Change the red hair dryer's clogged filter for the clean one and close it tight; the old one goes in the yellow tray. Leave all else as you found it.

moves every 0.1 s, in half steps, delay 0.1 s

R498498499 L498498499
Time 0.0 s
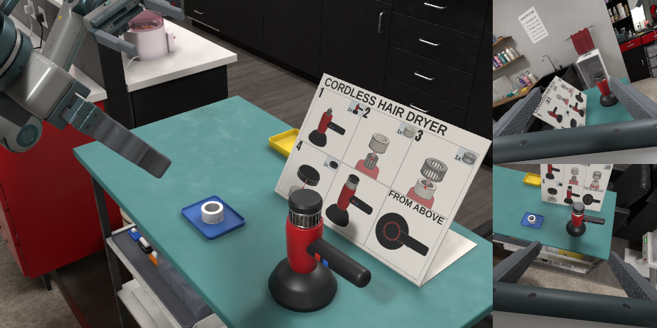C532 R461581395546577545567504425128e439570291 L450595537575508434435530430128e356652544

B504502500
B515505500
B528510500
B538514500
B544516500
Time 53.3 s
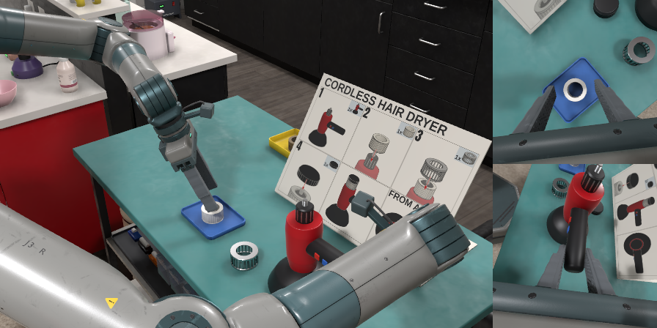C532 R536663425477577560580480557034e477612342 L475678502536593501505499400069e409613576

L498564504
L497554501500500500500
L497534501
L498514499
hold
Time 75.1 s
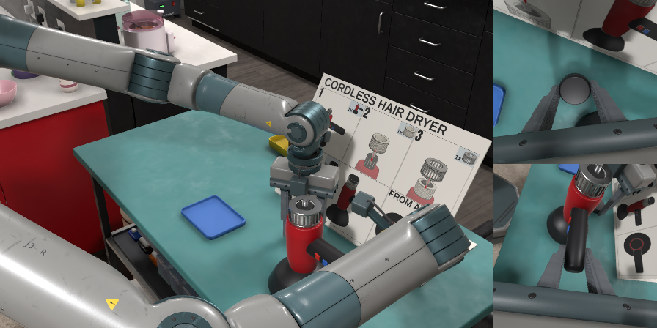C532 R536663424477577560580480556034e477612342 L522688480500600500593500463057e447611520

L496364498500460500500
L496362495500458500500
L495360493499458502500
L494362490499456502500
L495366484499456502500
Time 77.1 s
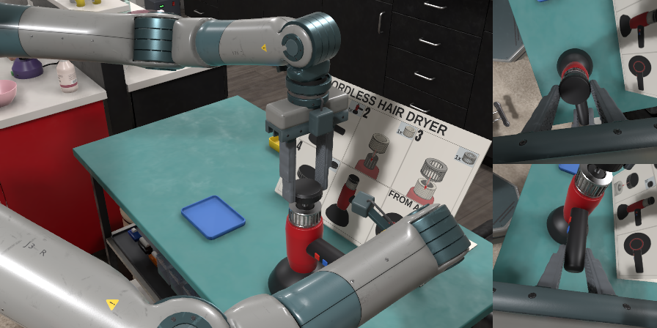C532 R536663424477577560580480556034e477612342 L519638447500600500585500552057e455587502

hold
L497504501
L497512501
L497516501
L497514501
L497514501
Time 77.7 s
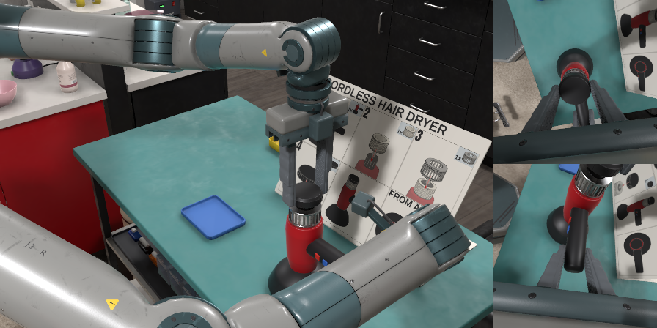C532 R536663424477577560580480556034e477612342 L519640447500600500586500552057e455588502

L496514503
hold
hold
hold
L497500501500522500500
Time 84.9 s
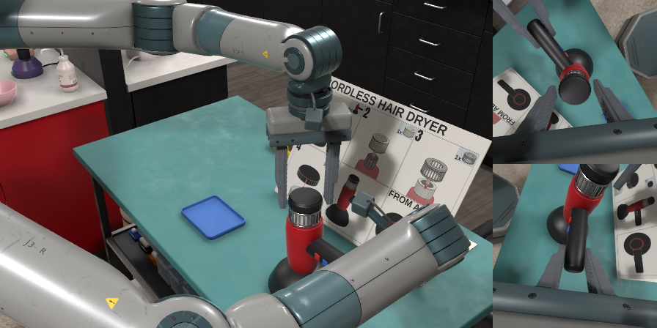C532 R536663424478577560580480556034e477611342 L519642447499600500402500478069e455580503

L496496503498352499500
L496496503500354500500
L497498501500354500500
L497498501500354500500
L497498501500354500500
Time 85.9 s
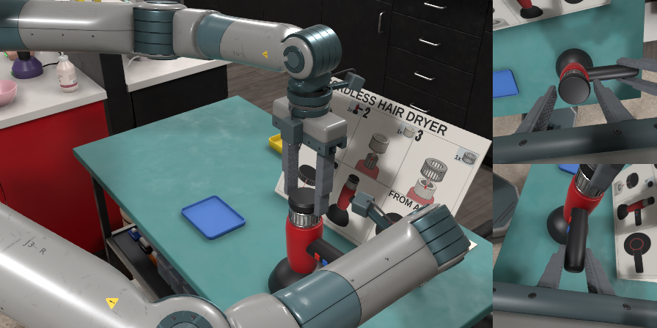C532 R536663424478577560580480556034e477611342 L519642447500600499566500425069e455582504

L496498503500352500500e499518488
L496498500500352500500
L496498500500354500500
L497496501500362500500
L496496503500400500500
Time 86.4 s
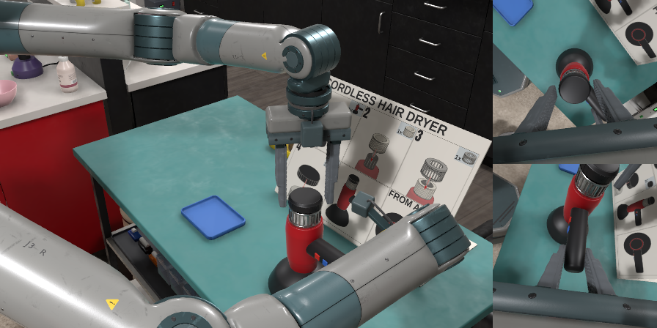C532 R536663424478577560580480556034e477611342 L519642447500600500598500517069e455585503

L496498503500452500460
L496498503500524500460
L497498501500584500460
L497498501500624500490
L497498501500642500490
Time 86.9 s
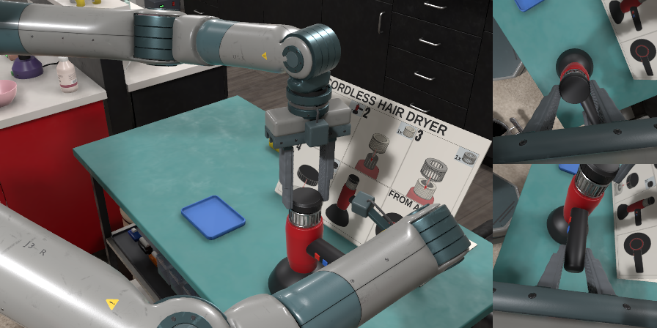C532 R536663424478577560580480556034e477611342 L519642447500600500598500522054e455585503

L497498501500646500490
L497498501500648500500
L497498501500648500500
L497498501500648500500
L497498501500648500500
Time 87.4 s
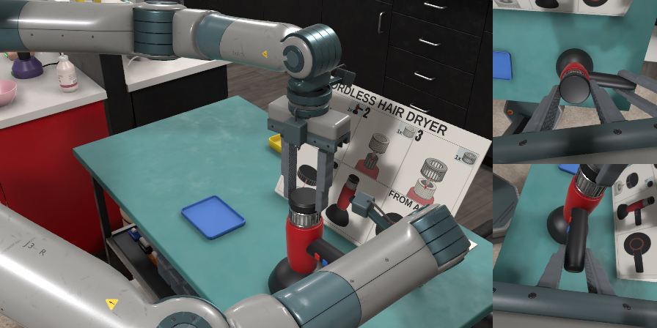C532 R536663424478577560580480556034e477611342 L519642447500600500569500428054e455582503

L497498501500648500500
L497498501500650500500
L497498501500650500500
L497498501500650500500
L497498501500648500500e497504492
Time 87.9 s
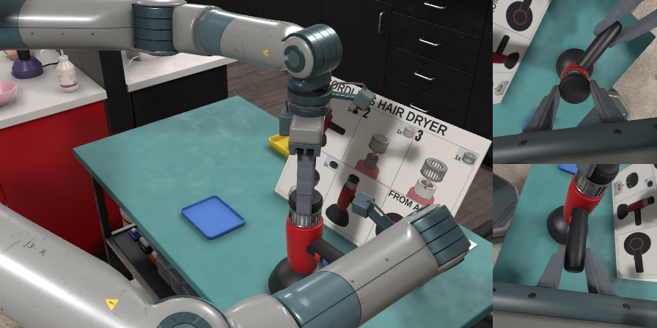C532 R536663424478577560580480556034e477611342 L519642447499600500472500404054e455580504

L497498501500648500500
L497498501500648500500
L496498500498648499500
L496498500498648499500
L497498501500650500500
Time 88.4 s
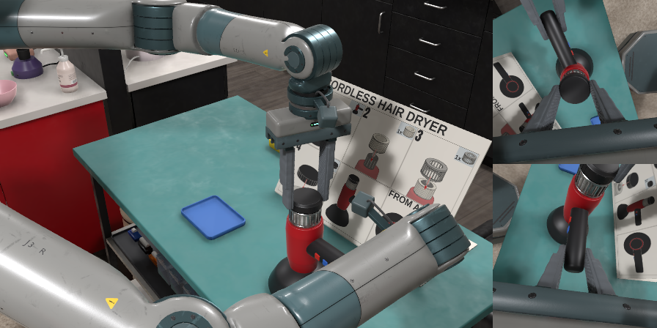C532 R536663424478577560580480556034e477611342 L519642447499600500403500475054e455580504

L497498501500650500500
L496498500500648500500
L496498500500648500500
L496498500500648500500
L497498501500648500500
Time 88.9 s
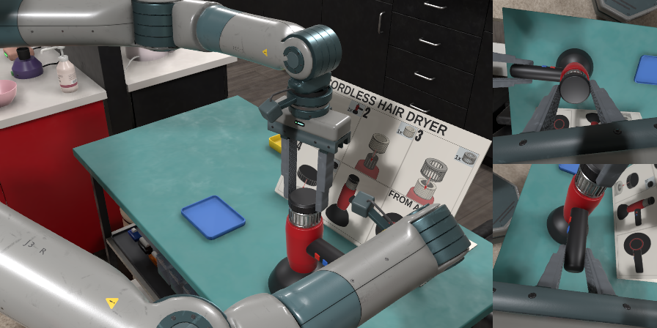C532 R536663424478577560580480557034e477611342 L519642447500600501430500572054e456578504

L497498501500648500500
L497498501500650500500
L497498501500650500500
L497498501500642500500
L497498501500602500500
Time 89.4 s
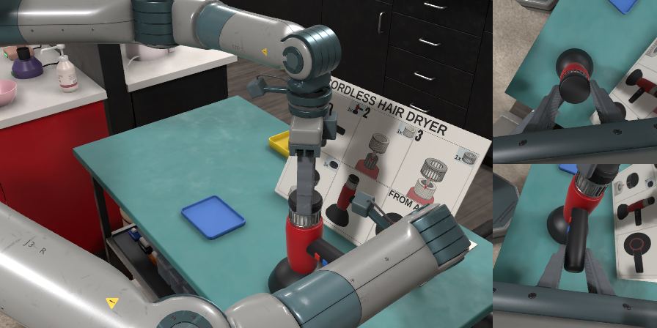C532 R536663424478577560580480556034e477611342 L520642447500600500527500596054e456576504

hold
hold
L495498502500508500500
hold
hold
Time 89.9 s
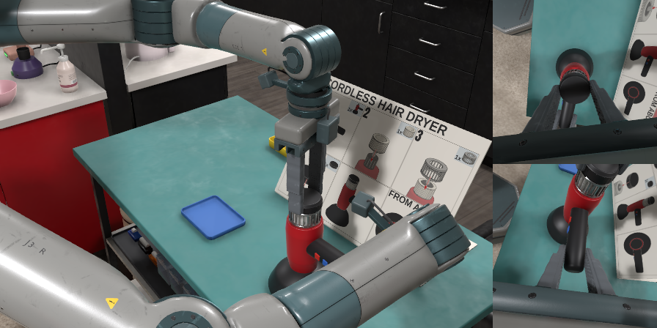C532 R536663424478577560580480556034e477611342 L520642447500600500558500581054e456576504

hold
hold
L497498501500496500514
L497498501500486500500
L497498501500446500500
L496498503500404500500e502510488
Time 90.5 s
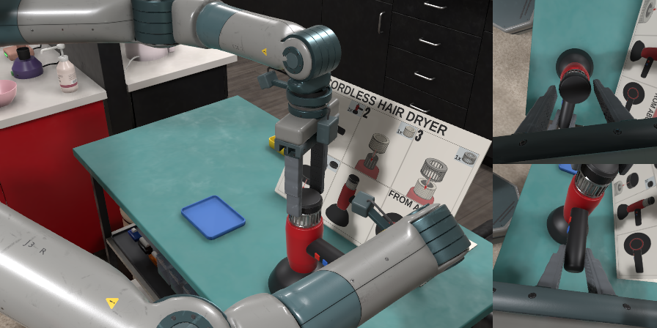C532 R536663424478577560580480556034e477611342 L520642447500600500554500584068e456576504

L496498503500374500500
L496498503500360500500
L497498501500356500500
L497498501500354500500
L496498500500352500500
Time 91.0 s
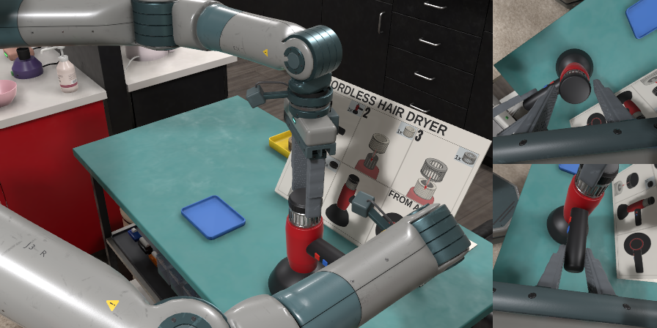C532 R536663424478577560580480556034e477612342 L520642447499600501469499595068e456577504

L495496502501352498500
L495496502501352498500e497512496
L496498503499352497500
L497498501498352499500
L497498501498352499500
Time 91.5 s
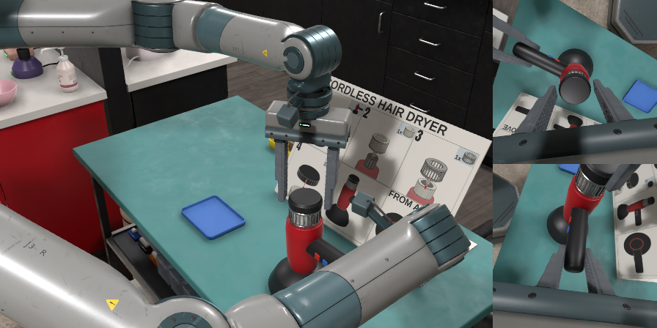C532 R536663424478577560580480556034e477611342 L519642447500600500402500522068e456578504

L497498501500352500500
L497498501500352500500
L497498501500352500500
L496498503500352500500
L496498503500352500500
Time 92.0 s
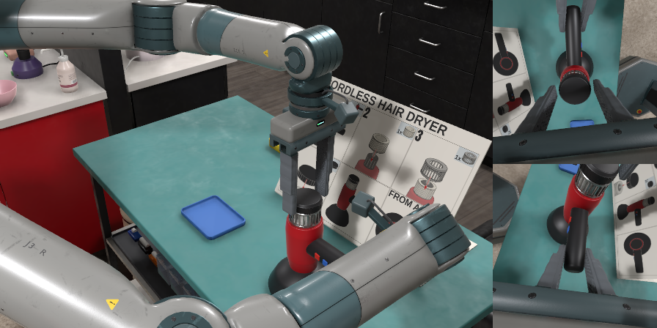C532 R536663424478577560580480556034e477611342 L520642447499600500432499427068e456579503

L496498503501354498500e499514493
L497498501501354498500
L496498500501352498500
L496498500500352500500
L495498502500352500500
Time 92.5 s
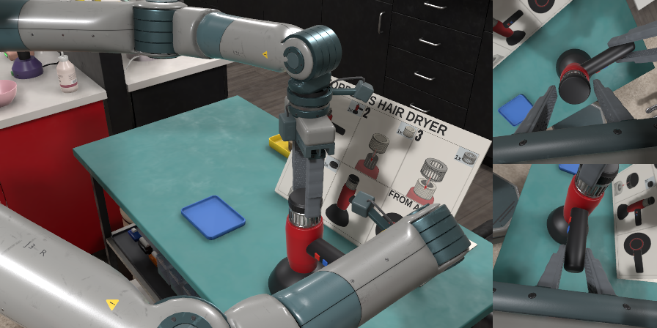C532 R536663424478577560580480556034e477612342 L520642447500600500529500404068e455582503

L496498503500352500500
L496498503500352500500
L497498501501352498500
L497496501501352498500e497516489
L497496501500352500500
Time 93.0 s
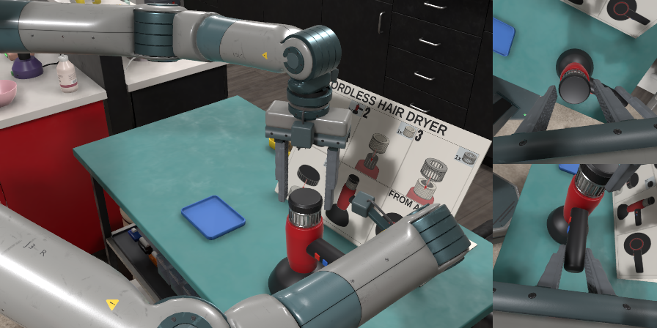C532 R536663424478577560580480556034e477612342 L519642447500600500597500476068e455583503

L496498503500360500500
L496500503500400500500
L496498503500452500460
L496498503500526500460
L496498503500584500460
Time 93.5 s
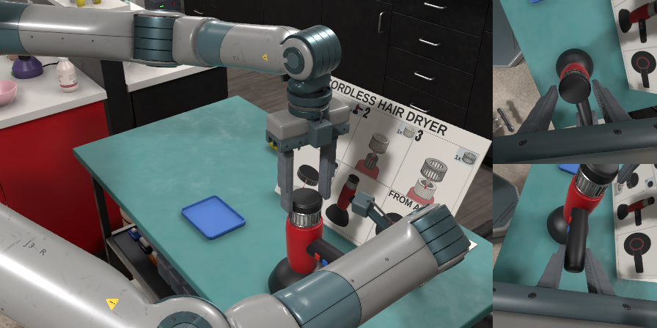C532 R536663424478577560580480556034e477611342 L519642447500600500589500546057e455586502

L496498503500624500490
L496498503500640500490
L496498503500646500490
L497498501500648500500
L497498501500648500500
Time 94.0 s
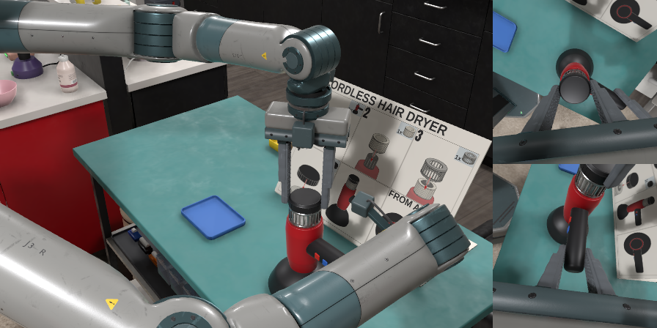C532 R536663424478577560580480556034e477611342 L519642447500600500592500462056e455584503

L497498501500648500500
L497498501500648500500
L497498501500648500500
L497498501500650500500
L497498501500650500500e500498491
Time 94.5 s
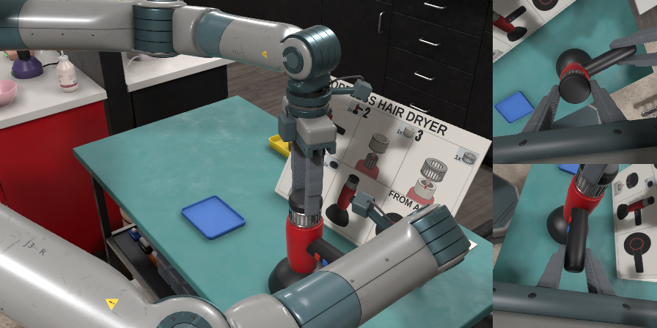C532 R536663424478577560580480556034e477611342 L519642447500600500514500401056e455581504

L497498501500650500500
L497498501500648500500
L497498501500648500500
L497498501500648500500
L497498501500648500500
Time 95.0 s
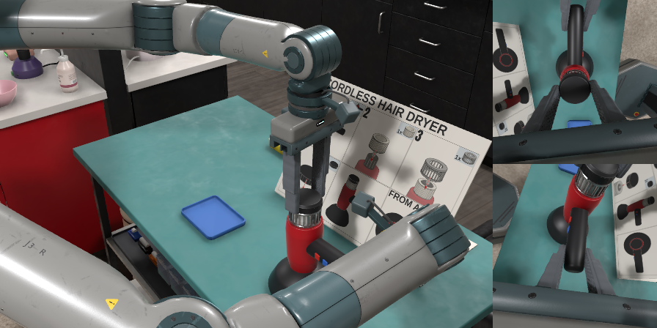C532 R536663424478577560580480556034e477611342 L519642447499600500421500439056e455580504

L497498501500648500500
L496498500500648500500
L496498500500650500500
L496498500500650500500
L497498501500650500500
